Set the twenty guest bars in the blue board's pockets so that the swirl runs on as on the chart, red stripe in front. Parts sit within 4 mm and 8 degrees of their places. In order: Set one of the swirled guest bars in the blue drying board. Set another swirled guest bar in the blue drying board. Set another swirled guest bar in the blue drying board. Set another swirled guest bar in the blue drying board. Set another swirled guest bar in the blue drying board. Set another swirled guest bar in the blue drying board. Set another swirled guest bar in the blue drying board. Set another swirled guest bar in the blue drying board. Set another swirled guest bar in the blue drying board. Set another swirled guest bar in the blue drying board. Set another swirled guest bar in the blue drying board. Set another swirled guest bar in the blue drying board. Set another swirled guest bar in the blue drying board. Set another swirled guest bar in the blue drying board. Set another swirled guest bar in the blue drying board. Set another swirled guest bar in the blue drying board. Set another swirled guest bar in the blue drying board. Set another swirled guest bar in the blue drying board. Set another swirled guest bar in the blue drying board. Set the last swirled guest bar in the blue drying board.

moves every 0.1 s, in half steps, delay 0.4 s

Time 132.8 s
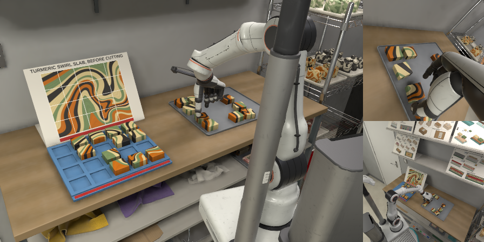C532 R531667549500600500542501591053t521516677i521617678m509562605r486557594l470555585e567555436

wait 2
R498516496
R495532496t500503500i500497500
R497534498t500505500i500495500
R500526497t500505500i500495500
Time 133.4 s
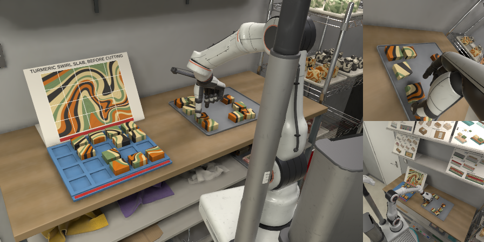C532 R532667549500600500542500591053t521516677i521617678m509562605r486557594l470555585e567555436

R502516497t500504500i500495500
R501506498t500504500i500495500
Rt500504500i500501500
R501500498t500502500i500497500m500500499
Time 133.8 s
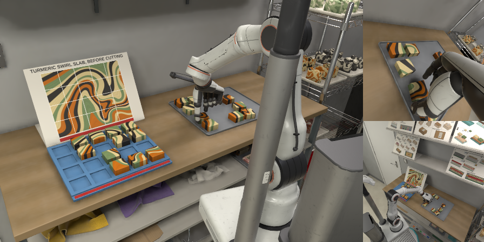C532 R531673548500600500542500591047t522519677i522614678m509562605r486557594l470555585e565555439

Rt500504499i500494499m500500496r500500496l501501497
Rm500500495l501500496
R501496498t500505500i500493500m500500495r500500496l501500496
R501480498i501495500m500500495r500500496l500500496
R498462499500498500500m500500496r500500496
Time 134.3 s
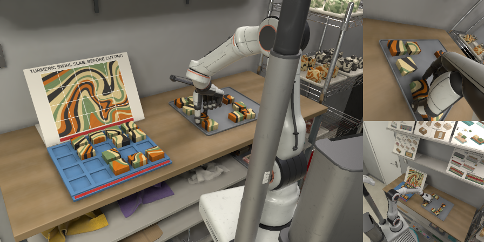C532 R531675548500600500542500591044t521522677i521612678m509562605r486557594l470555584e565555440

R486444489500490500500m500501496r500501497l500501497
R467436478500482500500
R442448461500468500500r500502498l500501498
R420468450499456502500
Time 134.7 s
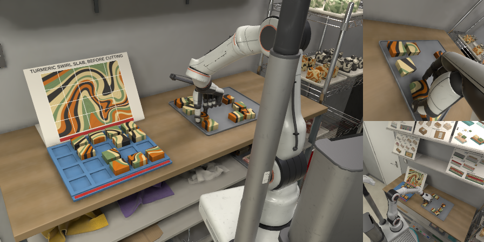C532 R530671548500600500542500591043t521522677i521610678m509562597r486557587l470556578e566555438

R410484443499450502500
R409492441499448502500
R410496440499450502500
R408498439499448502500
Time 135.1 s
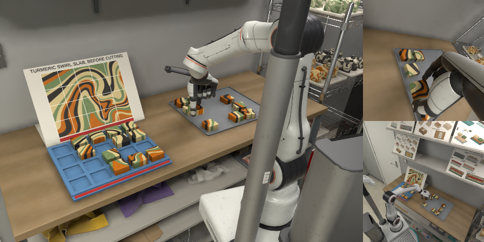C532 R521661542501600501524499597044t521522677i522610678m509563594r486558585l469557576e569554431

R407500440498448503500
R407498440498448503500
R409498441498448503500
R407498440498448503500
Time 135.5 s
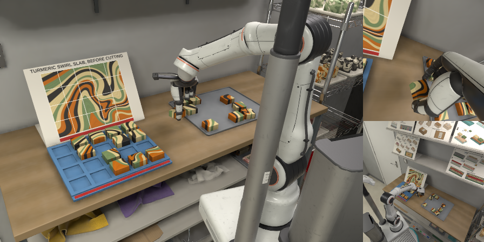C532 R498660527502600501482499598044t521522677i522610678m509563594r486559584l469557576e572553425

R409500441496450505500
R404500441496448505500
R406500442498448503500
R409500441498450503500
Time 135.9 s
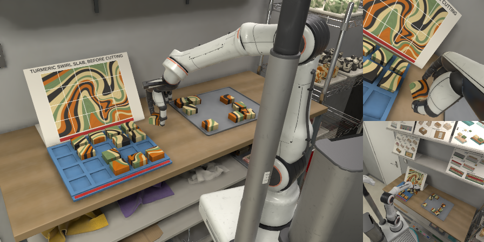C532 R478659515502600501446500584044t521522677i522610678m509563594r486559584l469557576e570553426

R409500441496450505500
R409502441496450505500
R417508448496454505500
R429512454496462505500t502505499
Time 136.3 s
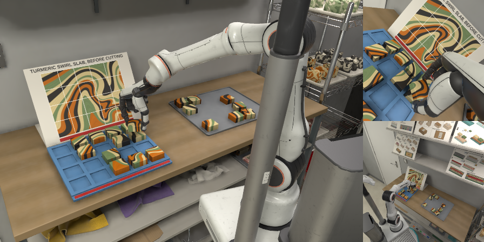C532 R457660502502600501418501557044t521522677i522610678m509563594r486559584l469557576e563554430

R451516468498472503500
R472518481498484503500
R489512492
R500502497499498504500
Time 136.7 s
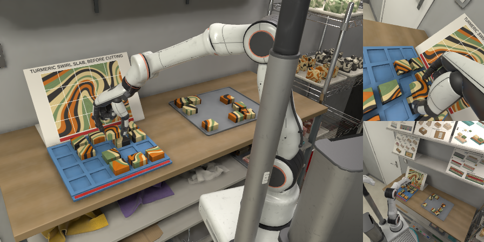C532 R440661491502600501404502529044t521522677i522610678m509563594r486559584l469557576e555556434

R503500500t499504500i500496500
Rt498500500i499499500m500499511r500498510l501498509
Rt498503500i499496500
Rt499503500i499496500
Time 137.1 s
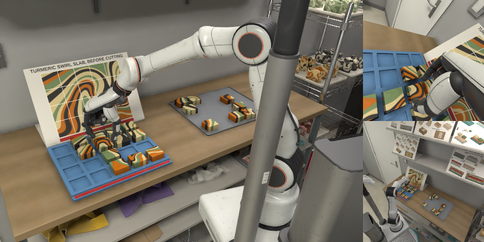C532 R434664487501600500402501518037t523526676i522606678m509563594r486559584l469557576e549558437

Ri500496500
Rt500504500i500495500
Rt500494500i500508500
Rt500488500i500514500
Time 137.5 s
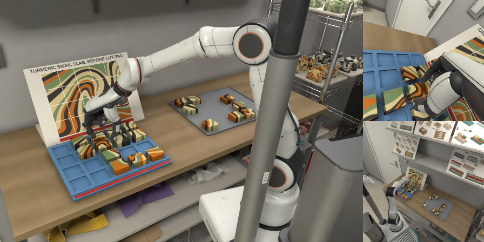C532 R434664487500600500402500518031t521529676i521602678m509562605r486557594l470555584e549558437

Rt500486501i500516500
hold
Rt500496500
hold
hold
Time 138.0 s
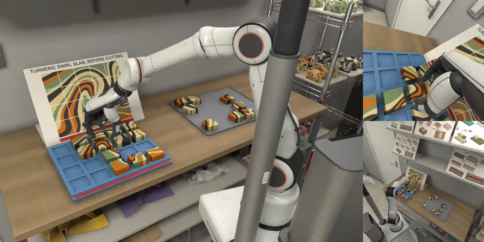C532 R434664487500600500402500518043t521522676i521611678m509562605r486557594l470555585e549558437

R503498500494498501500
R503498502489498502500
R504500505483496502500
R502500504479496504500
R502500504482496504500
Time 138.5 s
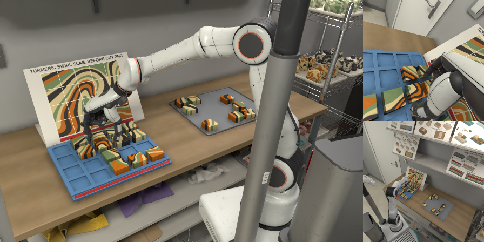C532 R434664487500600500402500518052t521516676i521617678m509562605r486557594l470555585e549558437

R502498504488498503500
R503498500492498501500
hold
hold
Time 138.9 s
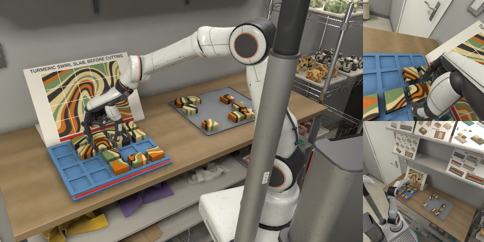C532 R434665487499599489401500515052t521516676i521617678m509562605r486557594l470555585e547560441

hold
hold
hold
R503496500
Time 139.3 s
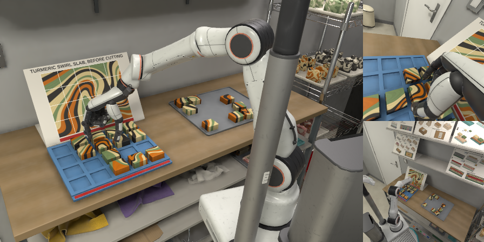C532 R434665487498598482401500513052t521516676i521617678m509562605r486557594l470555585e546561443

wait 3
Rt500503500i500498500
Rt500507500i500495500m500500497r500501497l500501498
R502510501t500502500i500499500m500500501r499500500l500501500
R499530502i500499500m500500501r500500501l500500501
R500540500t500504500i500495500
R503534500i500495500
